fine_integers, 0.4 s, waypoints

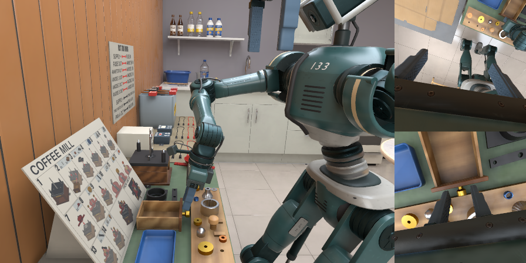R 439 0 824, 26 -4 -96, -14 -99 0, 37. L 350 261 1249, 0 0 -100, 0 -100 0, 110. Base. Camera 533 688 1224, -16 -95 -26, -99 16 3
43925,43,82362,30869,-2232,4186,3653,34980,26113,124858,31414,5,4,11000,0,0,0

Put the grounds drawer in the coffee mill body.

43884,92,77813,30883,-2105,4169,3653,34994,26090,124834,31413,8,2,11000,2,2,0
